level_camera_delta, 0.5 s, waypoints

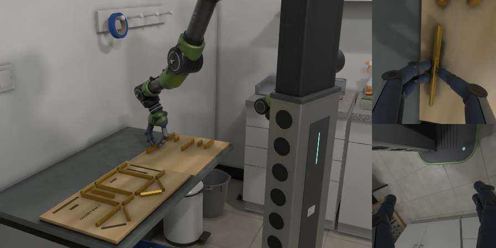R 432 680 1597, 19 96 -20, -65 28 70, 126, tips 0 -75 146, 12 74 147, -12 74 147. L -135 651 1671, -10 99 5, 89 11 -45, 11, tips 0 14 145, 12 -14 146, -12 -13 146. Base. Camera 1484, 0 32 95, 100 1 0

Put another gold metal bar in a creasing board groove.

R500500500i500500500m500500500 L500502500500500500489t500477489i500518493m500518493 B500500500
